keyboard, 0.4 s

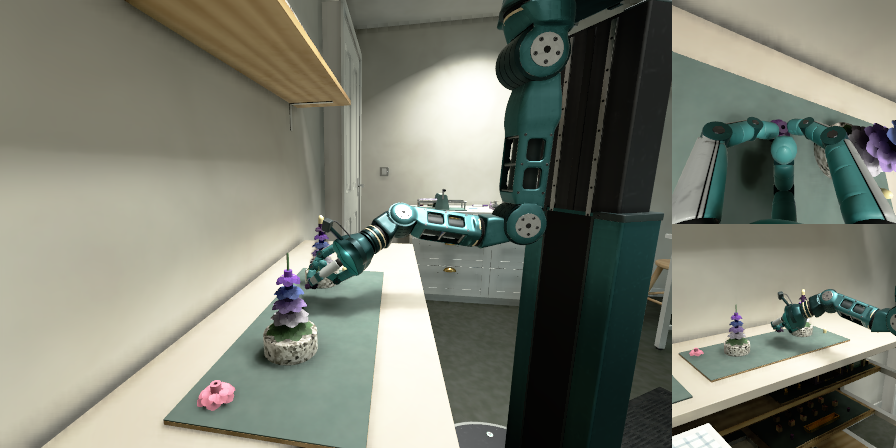R -52 253 677, -76 62 20, 32 9 94, 17, tips 0 -16 142, 11 6 153, 19 -11 99. Camera 1149, 0 18 98, 100 1 0

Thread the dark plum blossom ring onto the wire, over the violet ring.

> d8 r61 s67 q8 x15
